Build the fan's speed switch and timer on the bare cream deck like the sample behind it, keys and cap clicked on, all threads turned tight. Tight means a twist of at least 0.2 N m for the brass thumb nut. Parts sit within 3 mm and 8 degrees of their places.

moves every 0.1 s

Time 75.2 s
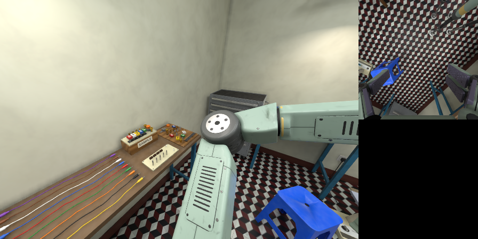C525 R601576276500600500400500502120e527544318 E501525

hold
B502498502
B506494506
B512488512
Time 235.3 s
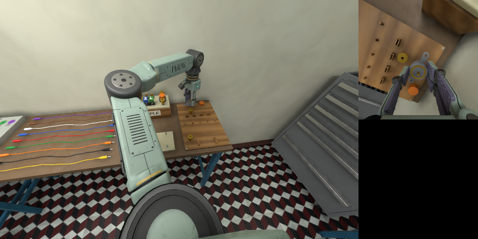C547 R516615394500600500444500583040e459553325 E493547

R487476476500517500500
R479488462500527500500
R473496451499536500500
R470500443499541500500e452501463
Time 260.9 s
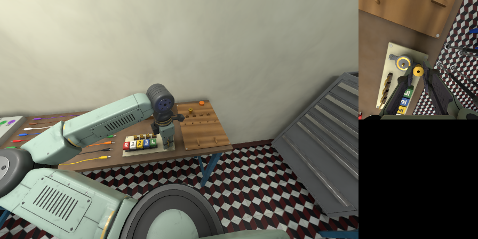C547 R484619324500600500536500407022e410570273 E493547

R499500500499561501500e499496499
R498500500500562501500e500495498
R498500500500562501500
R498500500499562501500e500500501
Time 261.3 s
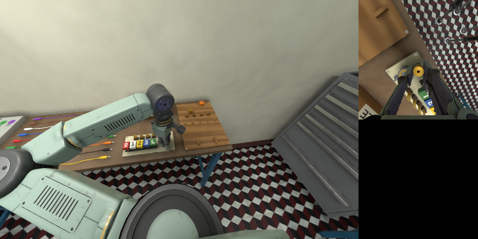C547 R484619324501600500450501413022e410571273 E493547

R498500500500562501500e501497500
R498500500500561501500e500498499
R498500500500561501500e500495498
R498500501500561501500
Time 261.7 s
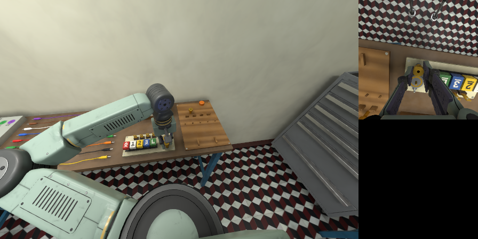C547 R484619323501600500402501482022e410570273 E493547

R498500501500561501500e501495500
R498500501500561501500e500495499
R499500501500555501500
R499500501500545501500
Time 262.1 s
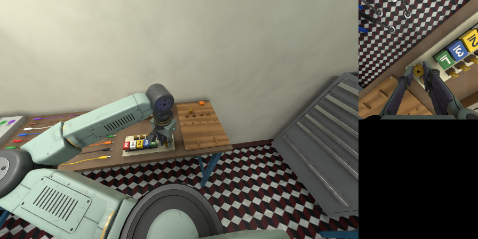C547 R484619323501600500419501559022e410571273 E493547

R499500501500527501500
hold
hold
hold
R499500501501500500510
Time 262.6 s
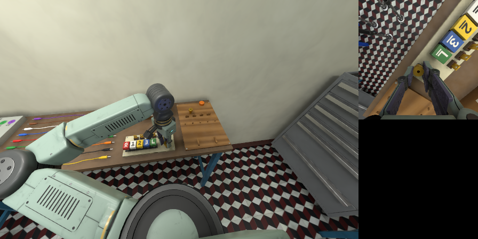C547 R484619323500600500429501571022e410573274 E493547

R499500501501496500500
R499500501500482501500
R500500500500465501500
R501500499500452500500
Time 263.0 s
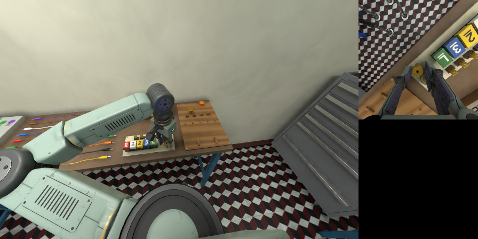C547 R484619324500600500414500552033e410570273 E493547

R500500499500443500500
R500500499500439500500
R500500499501439500500
R500500500501438500500
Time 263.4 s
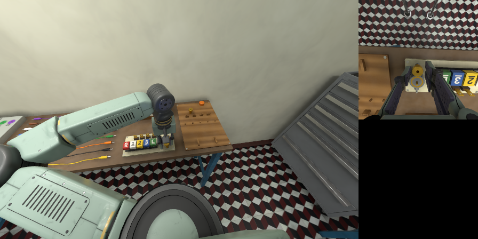C547 R484619323500600500404500471033e411562271 E493547

R500500500500439499500e504475492
R500500500500439499500
R500499500501438500500
R500500500501439500500e504486496
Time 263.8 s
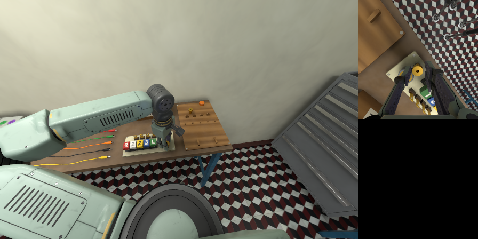C547 R484619323500600500460500408033e413552268 E493547

R500500500500439500500e501495498
R500500500500437499500e501500500
R500500500500438500500e500500500
R500500500501439500500e500501500
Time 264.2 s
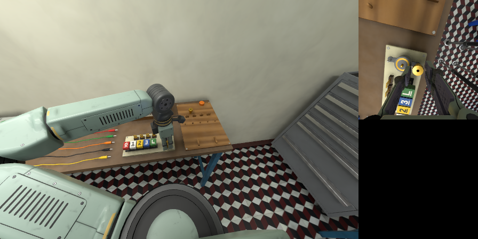C547 R484619323500600500545500411033e413550268 E493547

R500500500501439500500e499502499
R500500500500438500500e500501501
R500500500500439500500e500501501
R500500500500438500500e500501501
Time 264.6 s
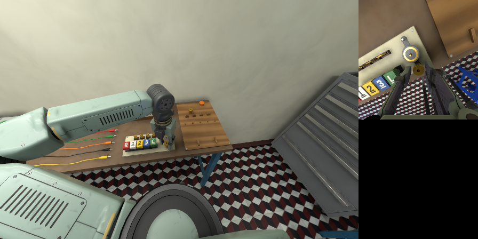C547 R484619323500600500597500476033e413551268 E493547

R500500500501438500500e500501500
R500500500500438500500e502494499
R500500500500439500500e500499500
R500500500500439500500e501497499
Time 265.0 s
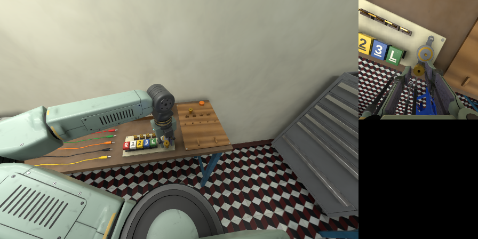C547 R484619323500600500580500560033e413550268 E493547

R500500501501439500500e499504501
R500500501500439500500
R500500501500440500500e505485497
R500500500500446500500e502493498
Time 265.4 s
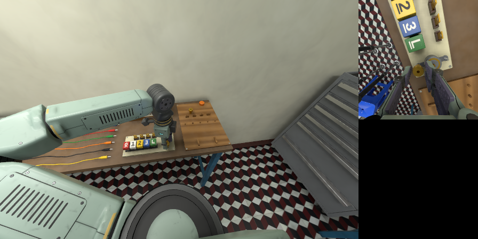C547 R484619324500600500506500600033e414547267 E493547

R500500500500455500500e499502500
R500500500500473500500
R500500500500490500500
hold
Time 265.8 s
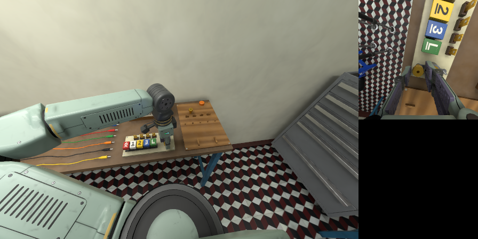C547 R484619324500600500465500594033e414547267 E493547

hold
R500500500500501500484
R500500500500504500500
R500500500500517500500
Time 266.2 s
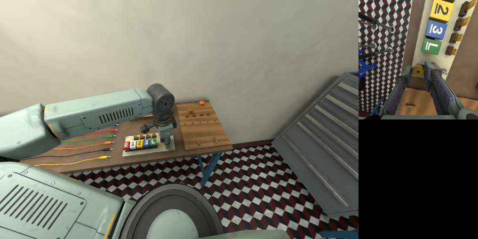C547 R484619323500600500466500594026e414547267 E493547

R500500500500533500500
R500500501500548500500e494521506
R500500501500556500500
R500500501500560500500
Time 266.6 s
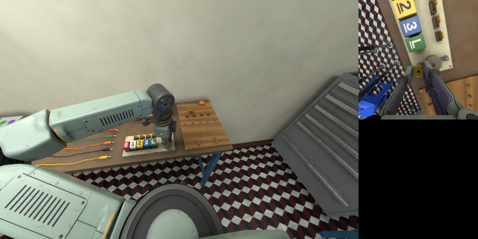C547 R484619323500600500527500596023e412555269 E493547

R500500501500561500490e495525507
R500500501500562500500
R500500500500563500500
R500500500500561500500
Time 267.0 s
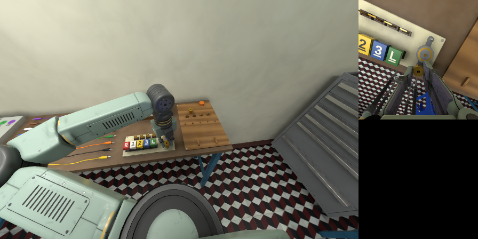C547 R484619324500600500591500541023e410564271 E493547

R500500500500561500500e499522506
R500500500500562500500
R500500500499561500500e500503502
R500500500499562500500
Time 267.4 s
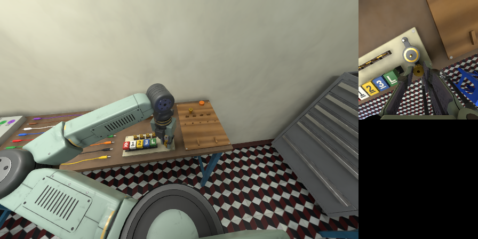C547 R484619324500600500591500458023e410571273 E493547

R499500499500563500500e501495498
R499500499500562500500e500498498
R499500499500562500500
R499500499499563501500e500499501
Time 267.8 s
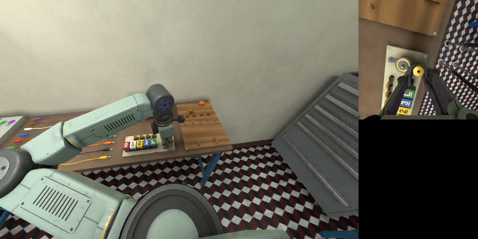C547 R484619324501600500526500403023e410571273 E493547

R499500499500563501500e501496500
R499500500500562501500
R498500500499561501500e500497500
R498500500499562501500e500497500
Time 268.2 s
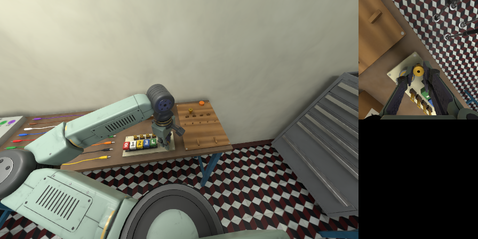C547 R484619324501600500441500419023e410571273 E493547

R498500500500561501500e500501500
R498500500500563501500e500497499
R498500500500562501500
R498500500500561501500e500494498
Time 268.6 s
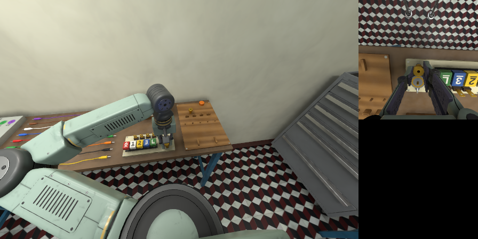C547 R484619324501600500400501493023e410571273 E493547

R498500501500561501500e500495499
R498500501500554501500
R498500501500545501500
R499500501500527501500
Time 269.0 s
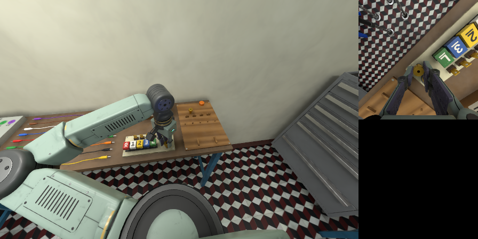C547 R484619323500600500423500564023e410572274 E493547

hold
hold
hold
R499500501500499500510
R499500501500496500509
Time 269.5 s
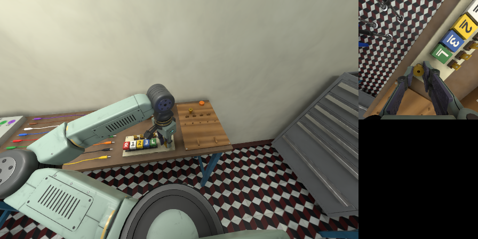C547 R484619323500600500430500571023e410573274 E493547

R499500501501482500500
R499500501501466500500
R499500500500452500500
R499500500500443501500
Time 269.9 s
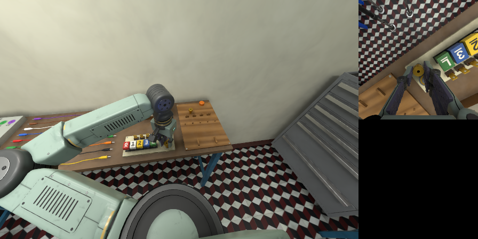C547 R484619323500600500407500537028e410570273 E493547

R500500499500441501500
R500500499501442500500
R500500500501441500500e502477492
R500500500500440500500
